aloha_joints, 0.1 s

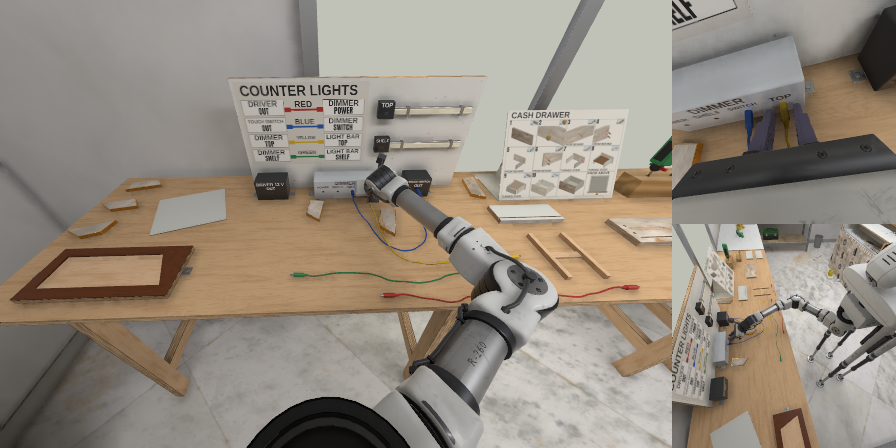R joints 60 87 -88 88 -121 50 40, 953 -166 41, 76 -2 -65, -4 -100 -1, 26. Torso joints 530. Base. Head -4 41. Camera 254 -6 509, 75 -5 -66, -7 -100 0
[1.055, 1.523, -1.531, 1.534, -2.117, 0.878, 0.694, 0.24, 0.530, 0.000, 0.000, 0.000, -0.070, 0.715]

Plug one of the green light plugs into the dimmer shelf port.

[1.110, 1.533, -1.518, 1.610, -2.089, 0.887, 0.672, 0.24, 0.530, 0.000, 0.000, 0.000, -0.070, 0.715]
